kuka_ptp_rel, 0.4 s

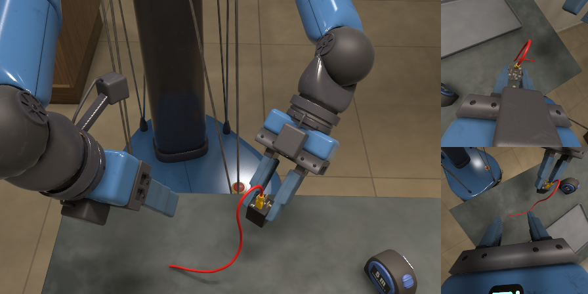R joints 0 28 73 29 -111 39, 557 -116 190, -20 45 -87, 54 79 29, 54. L joints -8 3 88 37 -57 -52, 554 36 123, 48 -57 -67, -76 -65 2, 27. Torso joints 801. Camera 886 -101 668, -62 15 -77, 22 98 1

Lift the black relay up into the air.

R: PTP_REL {A1 1.59, A2 6.37, A3 -14.08, A4 15.80, A5 0.56, A6 18.91}
L: PTP_REL {A1 5.05, A2 3.75, A3 0.13, A4 10.23, A5 -14.58, A6 -15.67}
L: GRIP(0.0)
